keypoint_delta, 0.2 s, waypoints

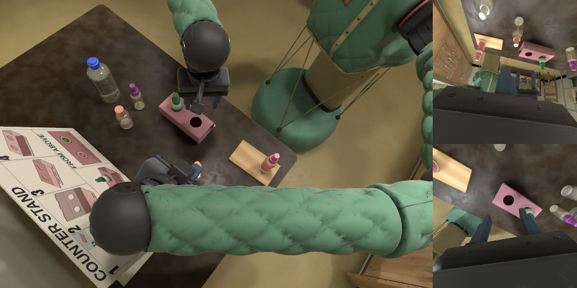R 16 580 331, 0 100 0, -100 0 -10, 60. L 4 500 132, 40 77 50, -78 0 62, 0. Camera 731, 9 93 36, 100 -9 0

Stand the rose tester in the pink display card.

R546500473499499505500499494 L500499501
